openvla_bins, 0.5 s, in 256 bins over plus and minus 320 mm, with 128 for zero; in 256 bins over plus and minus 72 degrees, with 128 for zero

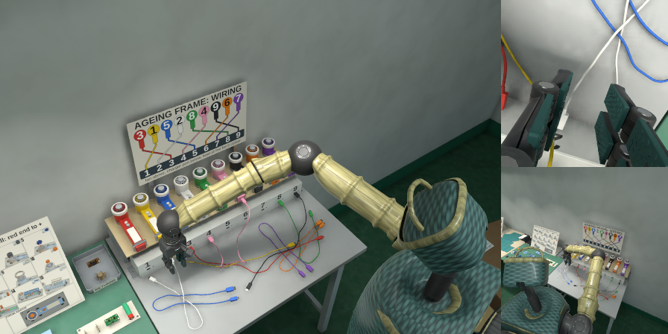R -269 345 1608, -4 71 70, -77 43 -48, 35. Camera 1464, 2 -73 -68

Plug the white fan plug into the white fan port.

105 139 131 128 103 102 140
